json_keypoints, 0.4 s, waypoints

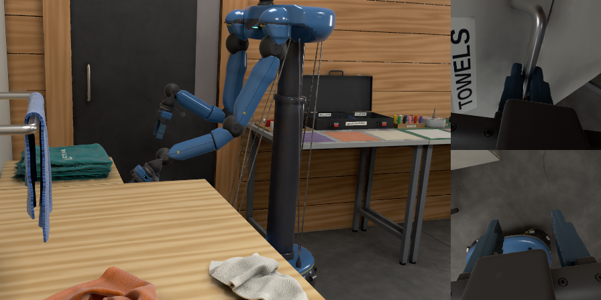R 469 -219 861, 30 0 -96, 0 -100 0, 60. L 677 143 692, 73 0 -68, -68 0 -73, 12. Base. Camera 972 2209 1384, -32 -92 -23, -95 32 4
{"right": {"points": [433.1, -219.2, 976.0, 468.5, -179.3, 861.3, 468.7, -259.7, 861.5]}, "left": {"points": [589.3, 142.8, 773.5, 666.4, 143.0, 680.2, 688.0, 143.1, 703.5]}, "base": [0.0, 0.0, 0.000]}

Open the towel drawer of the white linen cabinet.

{"right": {"points": [432.2, -219.3, 976.4, 467.7, -179.3, 861.7, 467.9, -259.7, 861.9]}, "left": {"points": [431.6, 142.4, 773.4, 512.5, 142.6, 684.2, 526.4, 142.7, 699.2]}, "base": [-0.3, 0.0, 0.000]}
